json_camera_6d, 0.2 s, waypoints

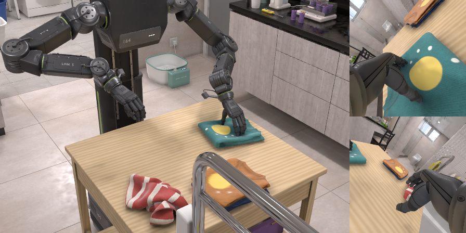R -137 -5 1557, 26 88 39, 72 10 -69, 57, tips 12 4 104, 18 74 105, 3 74 105, -11 75 102, -23 76 91. L 224 48 1782, 2 88 48, -53 -40 75, 81, tips 13 12 103, 18 -89 104, 3 -90 105, -11 -90 102, -23 -87 86. Base. Camera 1776, -1 -87 -50
{"right": {"position": [-0.137, -0.005, 1.557], "rotation": [0.646, -0.460, 0.609, 0.719, 0.097, -0.689], "gripper": 0.057, "thumb": [0.012, 0.004, 0.104], "index": [0.018, 0.074, 0.105], "middle": [0.003, 0.074, 0.105], "ring": [-0.011, 0.075, 0.102], "little": [-0.023, 0.076, 0.091]}, "left": {"position": [0.224, 0.048, 1.782], "rotation": [-0.850, 0.266, -0.455, -0.527, -0.396, 0.752], "gripper": 0.081, "thumb": [0.013, 0.012, 0.103], "index": [0.018, -0.089, 0.104], "middle": [0.003, -0.090, 0.105], "ring": [-0.011, -0.090, 0.102], "little": [-0.023, -0.087, 0.086]}, "base": [0.000, 0.000, 0.000]}

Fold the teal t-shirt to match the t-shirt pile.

{"right": {"position": [-0.136, -0.005, 1.557], "rotation": [0.645, -0.461, 0.609, 0.722, 0.106, -0.684], "gripper": 0.058, "thumb": [0.013, 0.004, 0.104], "index": [0.018, 0.074, 0.105], "middle": [0.003, 0.075, 0.105], "ring": [-0.011, 0.075, 0.102], "little": [-0.023, 0.076, 0.092]}, "left": {"position": [0.230, 0.048, 1.786], "rotation": [-0.835, 0.279, -0.475, -0.550, -0.383, 0.742], "gripper": 0.080, "thumb": [0.011, 0.007, 0.104], "index": [0.017, -0.089, 0.104], "middle": [0.003, -0.090, 0.105], "ring": [-0.011, -0.090, 0.102], "little": [-0.023, -0.086, 0.086]}, "base": [0.000, 0.000, 0.000]}
